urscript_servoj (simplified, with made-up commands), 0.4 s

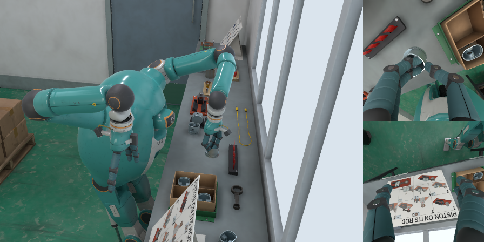R joints 80 142 -52 108 125 -105 -92, 203 -526 336, 0 0 -100, 0 100 0, 126, tips 0 -75 146, 12 74 147, -12 74 147. L joints 126 34 -94 102 -65 77 -29, 366 -23 147, -5 10 -99, -46 -89 -6, 3, tips 0 10 144, 12 -10 146, -12 -11 145. Torso joints 462. Base. Camera 575 -1295 982, -23 84 -49, 96 29 5
right: servoj([1.3974, 2.4783, -0.9093, 1.8847, 2.1898, -1.8242, -1.6105])
right: rq_move(0)
right: set_thumb([0.000, -0.075, 0.146])
right: set_index([0.012, 0.074, 0.147])
right: set_middle([-0.012, 0.074, 0.147])
left: servoj([2.1949, 0.5889, -1.6348, 1.7831, -1.1306, 1.3493, -0.5123])
left: rq_move(249)
left: set_thumb([0.000, 0.010, 0.144])
left: set_index([0.012, -0.010, 0.146])
left: set_middle([-0.012, -0.011, 0.145])
set_torso([0.462])
set_base([0.000, 0.000, 0.0000])

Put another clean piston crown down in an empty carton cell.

right: servoj([1.3972, 2.4774, -0.9111, 1.8851, 2.1899, -1.8231, -1.6104])
left: servoj([2.2062, 0.2784, -1.5844, 1.4281, -1.1163, 1.4226, -0.6544])
left: rq_move(255)
left: set_thumb([0.000, -0.012, 0.132])
left: set_index([0.012, 0.009, 0.137])
left: set_middle([-0.012, 0.008, 0.136])
